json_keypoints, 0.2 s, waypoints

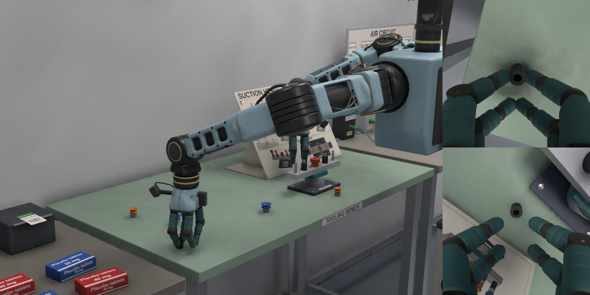R 509 -108 67, 0 -1 -100, -66 75 -1, 27, tips 19 -21 131, 19 22 131, -19 22 131, -19 -21 131. L 353 537 24, 0 0 -100, 39 -92 0, 12, tips 19 15 131, 19 -13 132, -19 -7 129, -19 7 129. Base. Camera -649 1492 602, 66 -71 -25, -73 -68 0
{"right": {"points": [508.7, -107.4, 187.0, 524.2, -125.8, 67.2, 493.6, -90.7, 66.9], "thumb": [18.6, -21.3, 131.2], "index": [18.6, 21.5, 131.3], "middle": [-18.6, 21.5, 131.3], "ring": [-18.6, -21.4, 131.2]}, "left": {"points": [353.1, 536.9, 143.5, 359.6, 522.0, 23.5, 347.1, 551.5, 23.5], "thumb": [18.6, 15.5, 131.4], "index": [18.6, -12.8, 131.5], "middle": [-18.6, -6.8, 129.2], "ring": [-18.6, 6.6, 129.2]}, "base": [0.0, 0.0, 0.000]}

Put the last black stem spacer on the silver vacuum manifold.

{"right": {"points": [508.5, -107.7, 187.1, 524.2, -126.2, 67.2, 493.3, -90.8, 67.0], "index": [18.6, 21.9, 131.3], "middle": [-18.6, 21.9, 131.3], "ring": [-18.6, -21.1, 131.3]}, "left": {"points": [354.1, 524.9, 160.4, 358.3, 515.5, 40.4, 350.4, 533.8, 40.3], "thumb": [18.6, 9.4, 129.5], "index": [18.6, -2.8, 127.3], "middle": [-18.6, -4.5, 128.1], "ring": [-18.6, 4.4, 128.1]}}
